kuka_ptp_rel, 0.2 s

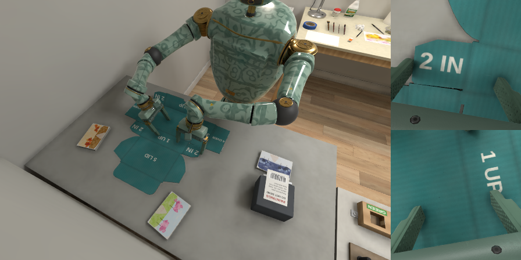R joints 77 28 -61 75 121 -104 -31, 577 -113 18, -11 45 -89, 97 24 0, 90. L joints 98 18 -96 87 102 -93 110, 580 59 16, 23 1 -97, 18 -98 3, 110. Torso joints 229. Base. Camera 901 347 707, -47 -38 -80, -63 78 0

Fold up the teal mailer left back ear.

R: GRIP(90.0)
L: PTP_REL {A1 0.54, A2 0.09, A3 -1.33, A4 2.59, A5 -5.21, A6 0.73, A7 8.57}
L: GRIP(109.9)
SET_base({forward 0.1, left 0.0, turn_left -0.06})
